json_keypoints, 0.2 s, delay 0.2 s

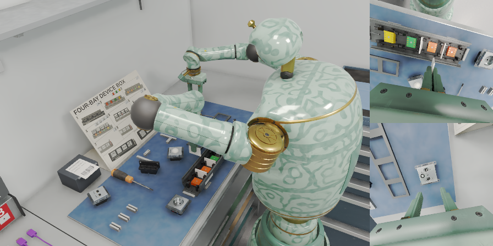R 600 -315 117, 0 -1 -100, 100 -2 0, 44. L 391 66 125, 0 0 -100, 1 100 0, 2. Base. Camera -121 884 904, 46 -69 -56, -86 -51 -8
{"right": {"points": [600.1, -313.9, 237.2, 568.4, -314.7, 117.2, 632.1, -316.0, 117.3]}, "left": {"points": [390.9, 65.8, 245.1, 391.2, 77.3, 125.1, 391.0, 55.5, 125.0]}, "base": [0.0, 0.0, 0.000]}

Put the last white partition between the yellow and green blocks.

{"right": {"points": [600.3, -313.9, 237.0, 568.6, -314.7, 116.9, 632.3, -316.0, 117.0]}, "left": {"points": [354.1, -31.0, 232.9, 354.4, -21.4, 112.9, 354.1, -41.4, 112.9]}, "base": [0.1, 0.0, 0.000]}
